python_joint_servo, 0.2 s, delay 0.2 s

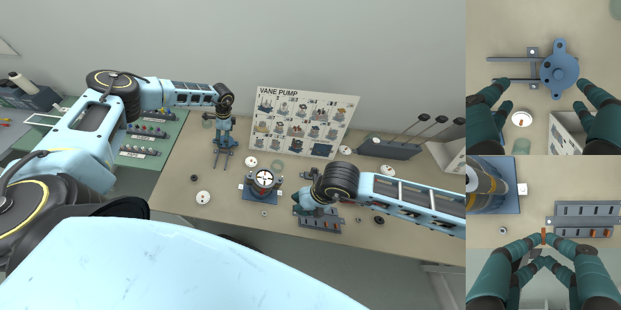R joints 82 50 -107 129 -109 76 -20, 335 -143 907, 0 -1 -100, 21 -98 1, 0, tips 19 -8 130, 19 8 131, -19 6 130, -19 -4 130. L joints 86 38 -110 76 -87 67 50, 543 232 883, 0 0 -100, 98 20 0, 88, tips 18 52 131, 19 -52 131, -19 -53 131, -19 52 131. Torso joints 759. Base. Head 21 57. Camera 120 26 1445, 51 20 -84, 37 -93 0
right.servo_j([1.436, 0.869, -1.867, 2.250, -1.904, 1.326, -0.342])
right.gripper.move(0.000)
right.move_thumb(0.019, -0.008, 0.130)
right.move_index(0.019, 0.008, 0.131)
right.move_middle(-0.019, 0.006, 0.130)
right.move_ring(-0.019, -0.004, 0.130)
left.servo_j([1.503, 0.660, -1.926, 1.322, -1.525, 1.169, 0.865])
left.gripper.move(0.088)
left.move_thumb(0.018, 0.052, 0.131)
left.move_index(0.019, -0.052, 0.131)
left.move_middle(-0.019, -0.053, 0.131)
left.move_ring(-0.019, 0.052, 0.131)
torso.move(0.759)
base.move(0.000, 0.000, 0.000)
head.move(0.374, 0.991)

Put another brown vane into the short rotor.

right.servo_j([1.496, 0.480, -1.734, 2.052, -1.727, 1.429, -0.190])
right.move_thumb(0.019, 0.008, 0.123)
right.move_index(0.019, -0.015, 0.118)
right.move_middle(-0.019, -0.015, 0.118)
right.move_ring(-0.019, 0.017, 0.117)
left.servo_j([1.504, 0.662, -1.925, 1.325, -1.524, 1.170, 0.866])
left.move_middle(-0.019, -0.052, 0.131)
